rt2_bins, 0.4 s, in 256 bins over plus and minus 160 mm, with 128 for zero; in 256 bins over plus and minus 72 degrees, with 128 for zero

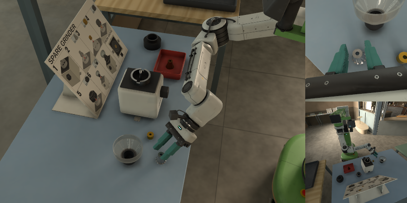R 668 563 52, 41 68 -61, 86 -51 0, 37. Camera 424 1096 981, 30 -58 -75, -89 -46 0

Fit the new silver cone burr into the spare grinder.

0 128 128 122 128 128 128 220
